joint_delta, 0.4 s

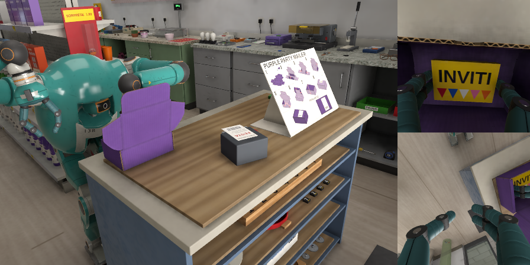R joints 120 98 -57 119 111 -96 -16, 449 -283 168, 16 9 -98, 34 93 14, 29, tips 0 -24 145, 12 22 146, -12 22 146. L joints 122 36 -72 85 93 -95 -14, 524 -22 33, 1 0 -100, -1 100 0, 112, tips 0 67 146, 12 -63 147, -12 -63 147. Torso joints 315. Base. Camera 1403 -489 513, -70 59 -41, 67 74 -5

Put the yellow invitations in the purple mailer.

R500500500500500500500501t500500500i500501500m500500500 L500500500500499500500514t500507500i500492500m500491500 B500500500
